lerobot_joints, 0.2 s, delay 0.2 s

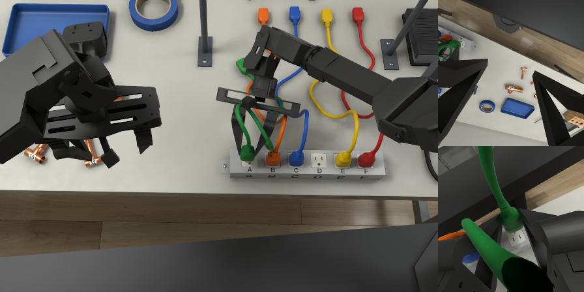R joints 37 50 64 47 106 53, 326 -93 90, -83 26 -49, 32 95 -4, 25. L joints 59 12 69 2 99 64, 266 108 287, -3 -2 -100, -8 100 -2, 66. Camera 35 -15 840, 38 -3 -93, -8 -100 0
{"right_j1.pos": 36.6, "right_j2.pos": 49.6, "right_j3.pos": 63.8, "right_j4.pos": 47.3, "right_j5.pos": 105.9, "right_j6.pos": 53.2, "right_grip.pos": 38, "left_j1.pos": 59.3, "left_j2.pos": 11.7, "left_j3.pos": 68.9, "left_j4.pos": 2.1, "left_j5.pos": 99.2, "left_j6.pos": 64.0, "left_grip.pos": 100}

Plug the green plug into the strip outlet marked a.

{"right_j1.pos": 36.6, "right_j2.pos": 50.4, "right_j3.pos": 63.9, "right_j4.pos": 44.7, "right_j5.pos": 105.9, "right_j6.pos": 53.2, "right_grip.pos": 31, "left_j1.pos": 59.3, "left_j2.pos": 11.7, "left_j3.pos": 68.9, "left_j4.pos": 2.1, "left_j5.pos": 99.2, "left_j6.pos": 64.0, "left_grip.pos": 100}
